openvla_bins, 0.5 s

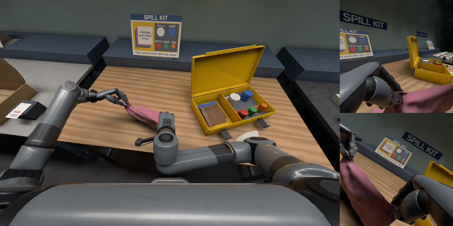R -36 52 551, -11 26 96, 13 -95 28, 0, tips 17 38 124, 24 51 125, 6 49 125, -14 43 56. L -244 -53 620, 69 58 44, -52 81 -27, 0, tips 16 -39 125, 24 -53 126, 6 -52 126, -14 -43 56. Base. Head 0 55. Camera 656, 0 -57 -82

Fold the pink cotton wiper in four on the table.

110 168 136 117 127 127 0 128 128 128 128 128 128 128 128 128 128 128 128 110 168 136 132 128 127 0 128 128 128 128 128 128 128 128 128 128 128 128 128 128 128 128 128
